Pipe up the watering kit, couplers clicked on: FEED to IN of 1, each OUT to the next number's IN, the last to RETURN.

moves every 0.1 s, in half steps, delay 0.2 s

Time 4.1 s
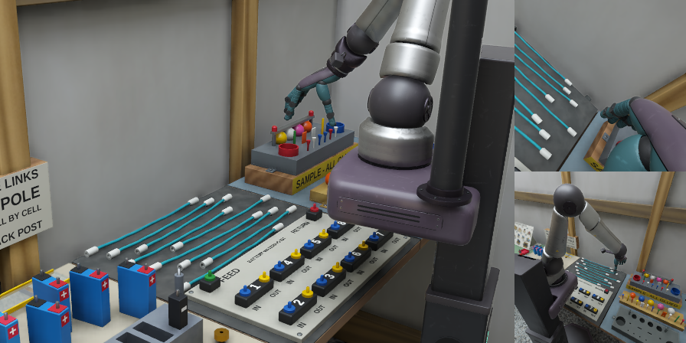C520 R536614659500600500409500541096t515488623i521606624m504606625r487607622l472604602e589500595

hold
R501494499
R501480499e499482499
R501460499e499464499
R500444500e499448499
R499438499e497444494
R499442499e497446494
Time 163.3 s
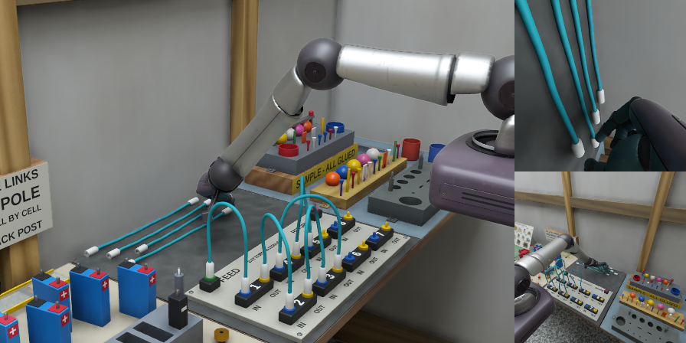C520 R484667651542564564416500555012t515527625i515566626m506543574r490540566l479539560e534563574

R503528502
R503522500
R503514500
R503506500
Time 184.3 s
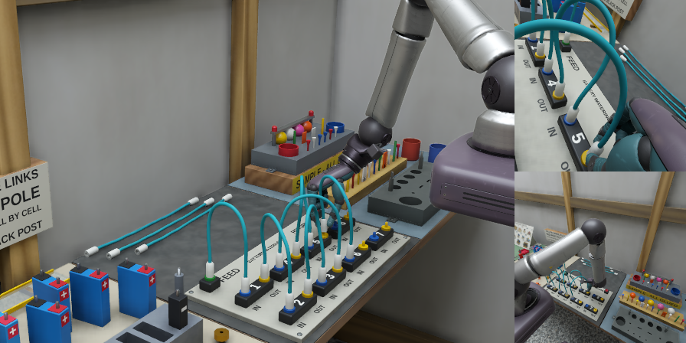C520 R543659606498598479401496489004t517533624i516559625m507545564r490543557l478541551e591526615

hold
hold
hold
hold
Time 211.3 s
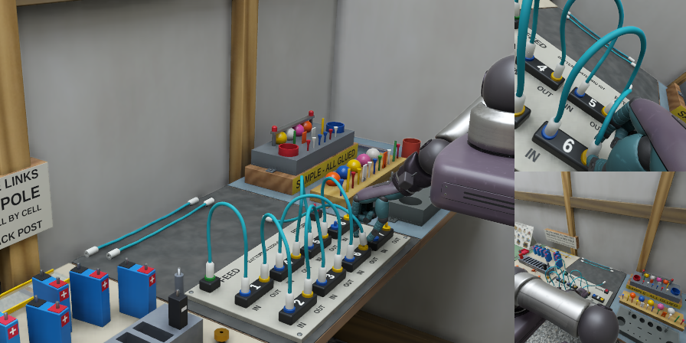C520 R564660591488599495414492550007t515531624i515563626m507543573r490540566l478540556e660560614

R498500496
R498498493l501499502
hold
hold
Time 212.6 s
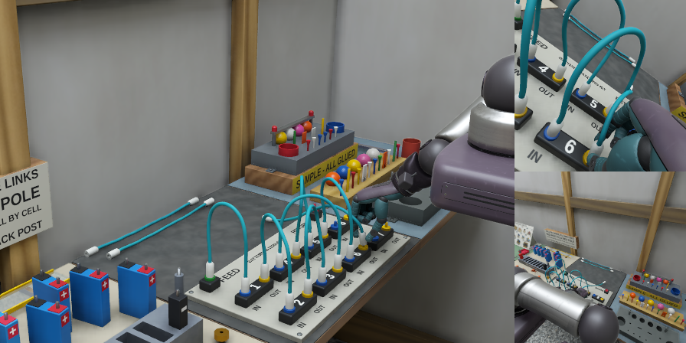C520 R563659591488599495414492550004t515534624i515562625m506544574r490540566l479539560e659560615

Rm500500497r500500497l501500497
Rm500500497r500500497
R503498502498500503500m500500497r500500497l500500498
R508496509495500506500m500500497r500500497l500500498
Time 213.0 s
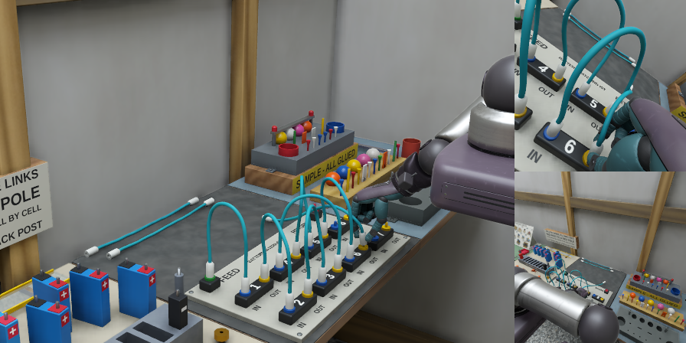C520 R563659591488599495414492550002t515535624i516560625m506544570r491540562l479539556e659560615

R508496509495500506500
Rm500500497r499500497l500501498
hold
Rm500500497r500501498l500501498
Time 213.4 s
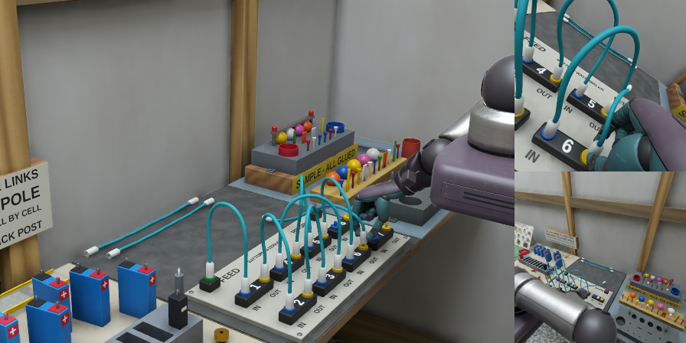C520 R564659592485599492414490550002t516535624i516560625m506544567r491540559l479539553e663560613

R502500501500500500500
Rm500501498l500501499
Rr499501499
Rt501519493i503481493r499502499l500501500
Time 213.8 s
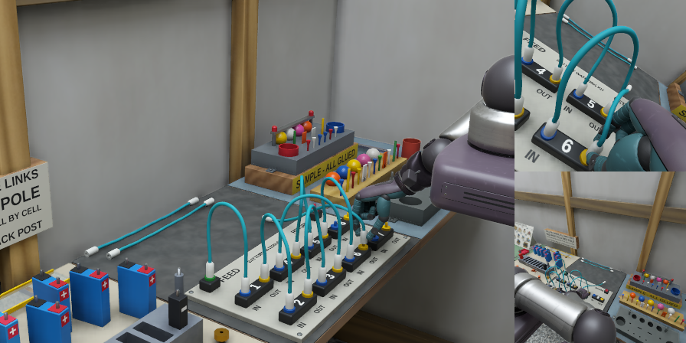C520 R564659592484598492414490550002t516535624i516560625m506544564r491540557l479541551e663559612

R503502500t502530486i505470485
R503506500t504537480i507463479
R503512500t504537480r500501500
R503520500t504537480e508526499
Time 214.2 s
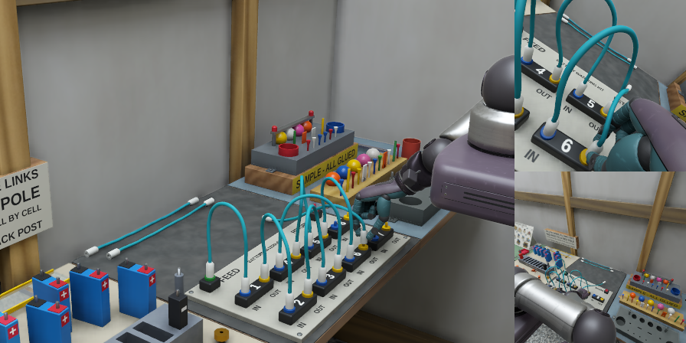C520 R564659592484598492414490550002t517536624i517560625m506545563r490542556l478542551e664559612

R503528500
R503532500i508462478
hold
R502524501
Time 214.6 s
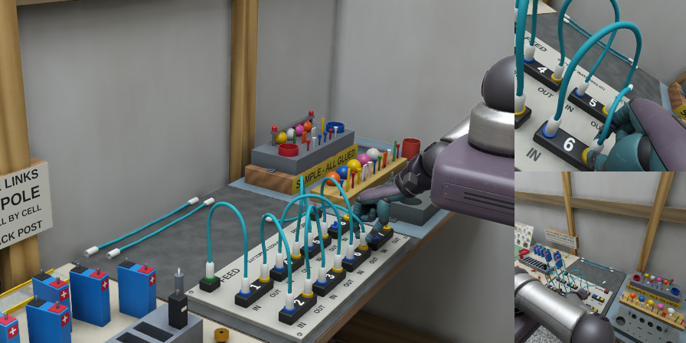C520 R564661592484598492414490550001t517537623i516561625m506545563r490543556l478542551e665563611

hold
hold
R500512500
R500504500t502529486i506467484m500500499r500501499l500500499
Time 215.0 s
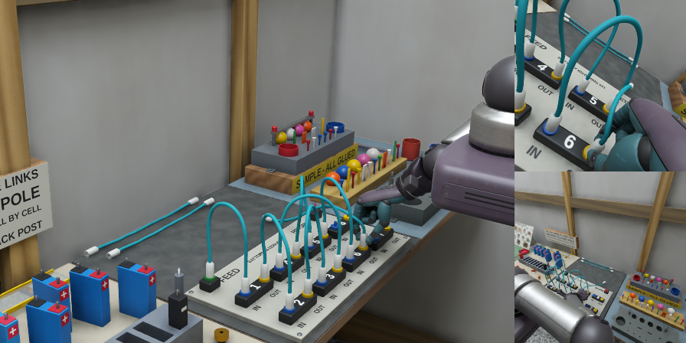C520 R565662592483598492414489550001t517538623i515561625m506545563r490543556l478542551e665563611

R500496500t501522491i505474489
R500488497t500516494i503480493
R500488497t499513496i502483495
Rt499511497i502486496
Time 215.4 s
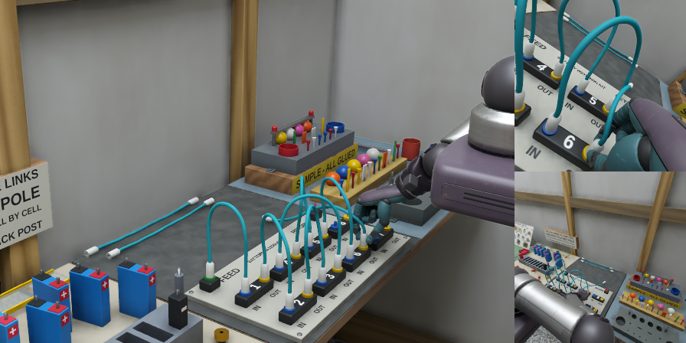C520 R565661592484598492414490550001t517537623i515561625m506545562r490544556l478542550e665562611

Rt499510497i502487496
Rt500509497i502488496
Ri502489497
R501494498t500508498i502490497m500500501l500500501
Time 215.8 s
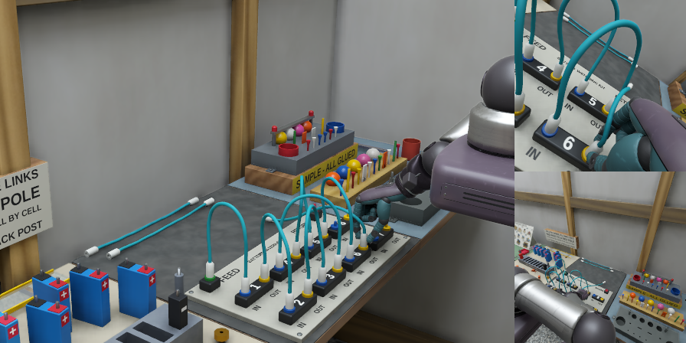C520 R565660592485598492414490550003t516535624i515561626m506545562r490544556l478542550e664561612

R503488502502494494500t499504499i501493498m500499503r500498502
R506478509504488488500t499498500i500499499m500499504r500499504l501498505
R507464528506480479500t499493500i499503499m500499510r500498508l501498507
R506456545508472473500t499492500i499504499m500499506r500499505l501498506
R500458560510466470500t500494500m500500503l500499504
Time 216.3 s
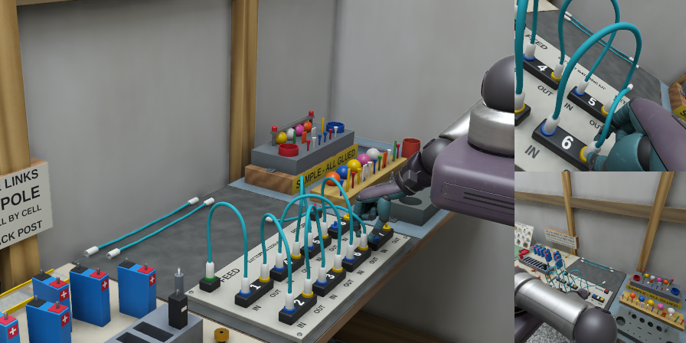C520 R565659592487599493412492547003t516535624i516562626m506544565r490542558l478541552e661557613

R488466569510462470500t500498500m500500502r500500502l500500502
R476478572508462473500
R464488571508460476500m500500502r500500502l501500501
R454496568507458480500i500499500m500500502
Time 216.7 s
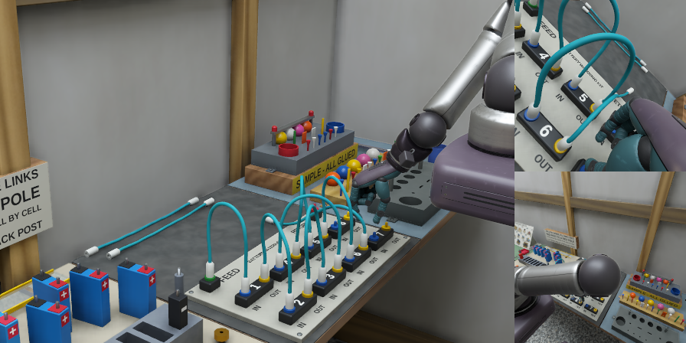C520 R566652602505600497405506530012t515528624i515566625m506543571r490541563l478539559e641529615

R448500563508456483500r500499501
R444504558508454489500r500499501
R440506553509454492500
R438508549510454497500
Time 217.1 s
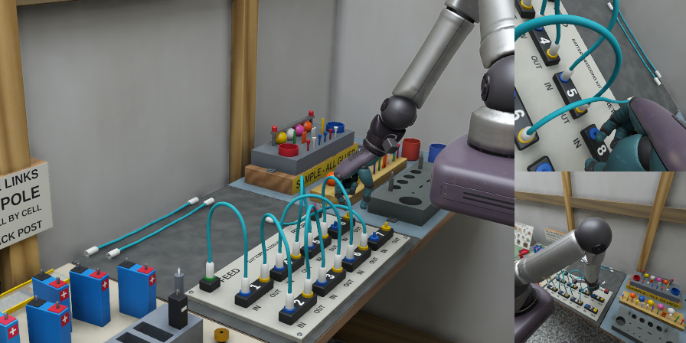C520 R559651614518598504402517507012t515528624i515566625m506543574r490541565l479539560e618517613

R438508546510454503500
R438508543513454510500
R436510539512456514500
R436510539514458518500e510556530
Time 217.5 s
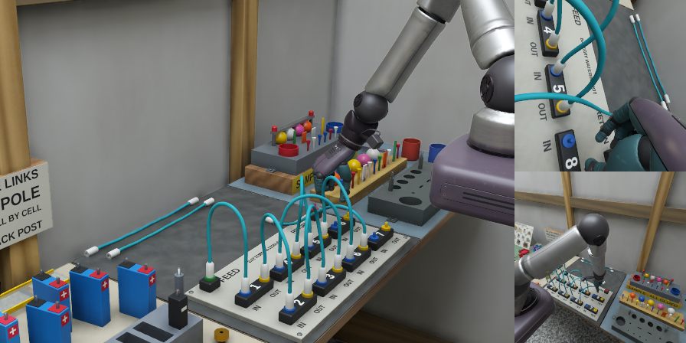C520 R547653625517597516405520477012t515528624i515566625m506543574r490540566l479539560e606521615

R434510538516460522500e519564532
R432510534518462526500e528574533
R432512531520466527500e538582533
R431512528520468530500e539592532
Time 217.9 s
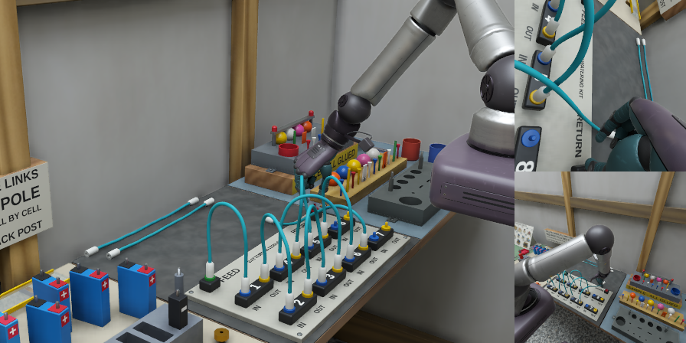C520 R536654631504597525411515457012t515528624i515566625m506543574r490540566l479539560e607528619

R432516524522470531500
R434526518523472532500
R439536514523474532500
R457546508522478531500
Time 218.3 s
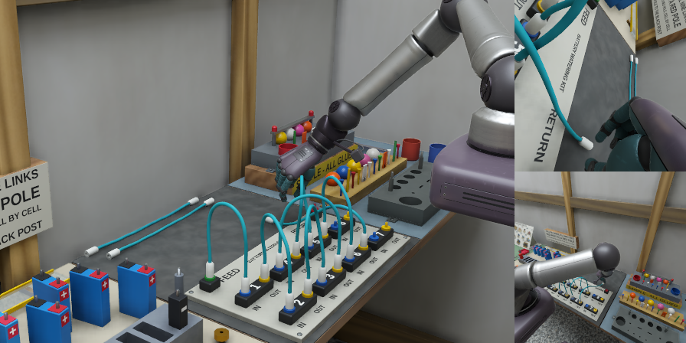C520 R524656637482592535419506441012t515528624i515566625m506543574r490540566l479539560e613543624

R475548504520482527500
R491536498513488520500
R497518498507494510500
hold
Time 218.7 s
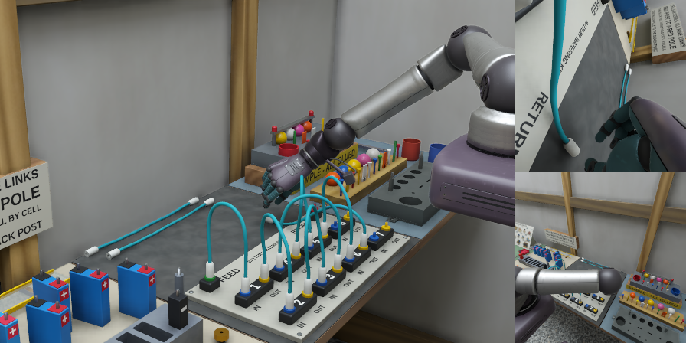C520 R514664639459581542429500430012t515528624i515566625m506543574r490540566l479539560e623569627

hold
hold
hold
hold
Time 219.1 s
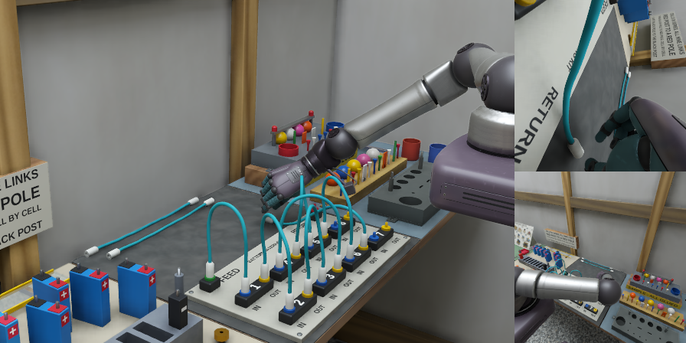C520 R513666639456579543430500429012t515528624i515566625m506543574r490540566l479539560e624571626

R501496498
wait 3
R504506495507502508500
R506514492515504514500
R508522489520504520500
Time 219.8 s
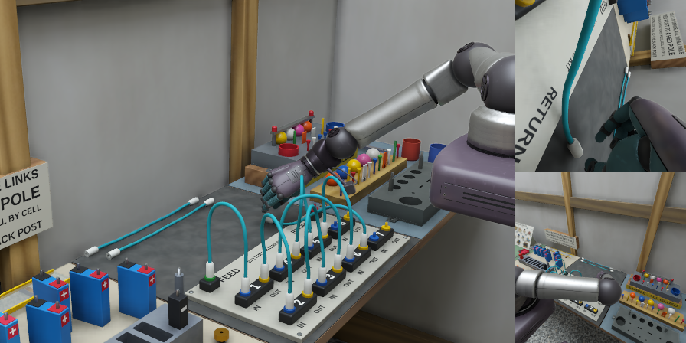C520 R513666639456579543430500429012t515528624i515566625m506543574r490540566l479539560e624571626

R507522490521504518500
R505528494515502514500
R501530496
R500528497
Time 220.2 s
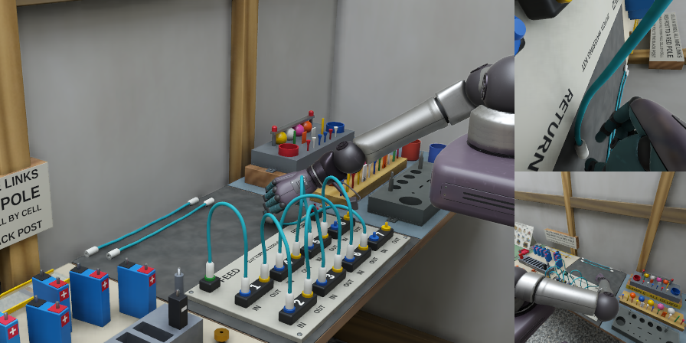C520 R514669639449569552428500431012t515528624i515566625m506543574r490540566l479539560e632582623

R501522498
hold
R502506497
hold
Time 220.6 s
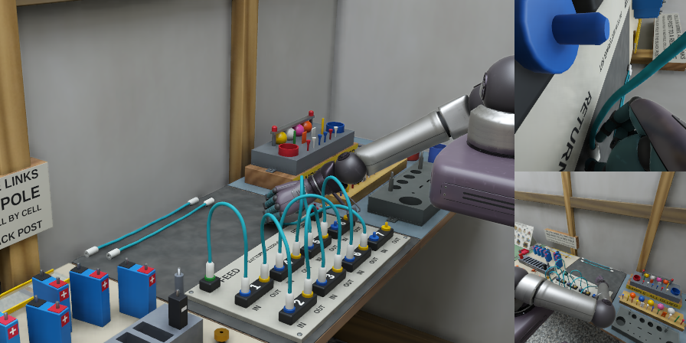C520 R514674638448567554428500431012t515528624i515566625m506543574r490540566l479539560e634590621

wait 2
Rt501505500i501496500
hold
Rt501505500
Rt500505500i500495500
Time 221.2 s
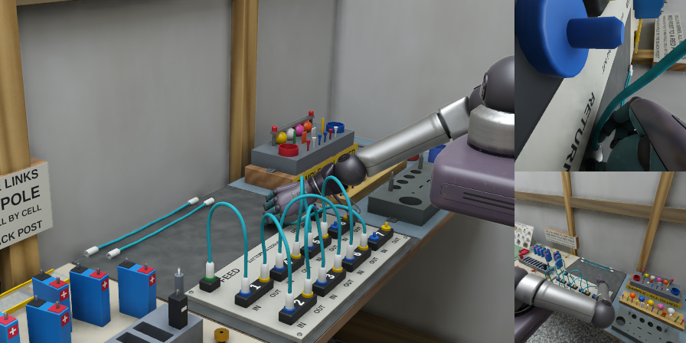C520 R514674638448567554428500431009t514530624i515565625m506543574r490540566l479539560e634591621

Rt500505500i500495500
Rt500505500i500495500
Rt501503499i501496499
Rt502508497i502490497m500500498r500500498l500500498
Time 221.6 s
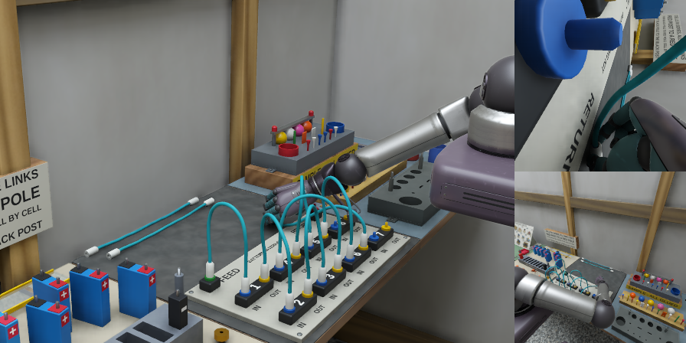C520 R514674638448567554428500431004t514534625i515562626m506543574r490540566l479539560e634591621

Rt502513495i503485495m500500497r500500497
Rt501514495i502485495m500500497r500500497l501500497
R501494498500504497500t501514495i502484494m500500497r500500497
R501482498496508492500m500500497r500500497l501501497
R501460496491514486500t501509497i502489496m500500497r500500497
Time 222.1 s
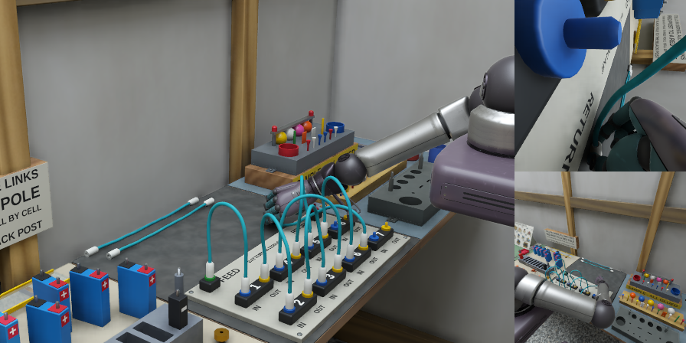C520 R514674638448567553428500431002t515535624i516561626m507543571r490540563l479539557e634591621

R503434492483522480500t501506498i501493498m500500497r500500497l500500498
R508416489481528476500t501507498i501494498m500500497r500501498l500500498
R515408486480534473500t501510498i501493498m500500497
R521410486480536473500t501511497i502491497r499501498l500501498
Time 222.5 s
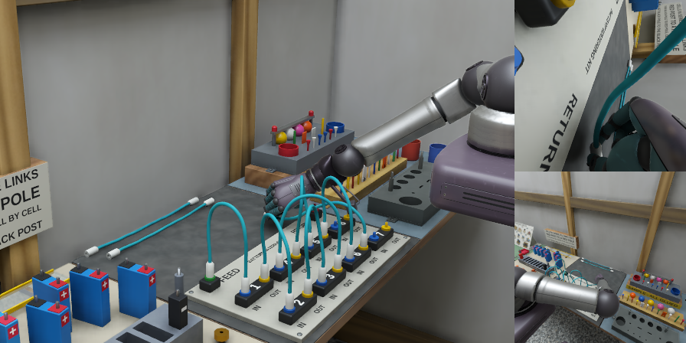C520 R515669638457573553423502436003t515534624i516560625m507544568r490540560l479540554e628577625

R526412482482538474500t501512497i502489497m500501498
R530414480481538476500t501513496i502487496m500501498r500501498
R532416477482538477500t501512497i501489497l500501499
R536418475484540478500t501513496i501487496r500501499
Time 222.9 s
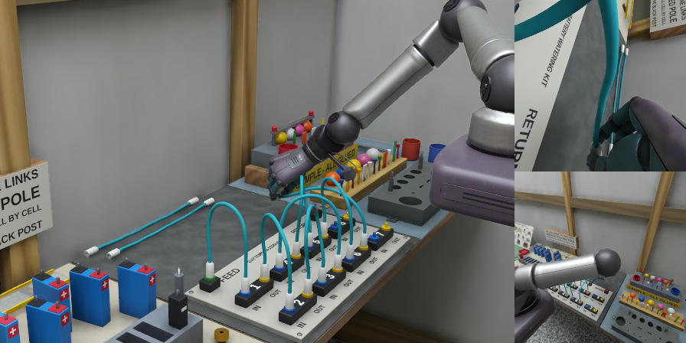C520 R519654636480584551412508452003t515534624i516560625m507544565r490541557l479540552e612542624

R540424473484542481500t501514495i502486495r499501499
R547428470484542481500t502515495i503485495
R551434468485544484500
R555438466485544486500t502513496i502487496r500501500
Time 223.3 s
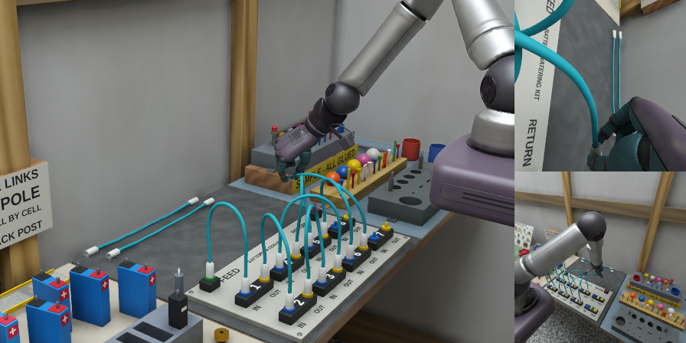C520 R526639631505590542404516476003t515535624i516560626m507545563r490542556l478541551e596510606

R559444464487546490500t502515495i502485495
R563450462488546493500
R567456460488546496500
R570462460487546498500
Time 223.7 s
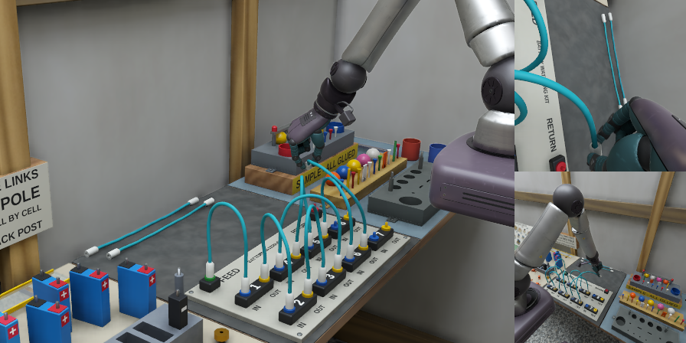C520 R536629625521593531403522500002t515535624i516560626m507545563r490543556l478541551e590496588

R576470459487546500500t502513496i501488496
R577476458488546503500t502511496i501489496
R580482457488544509500t501507498i500493498
R578490459489542512500m500500501r500500501
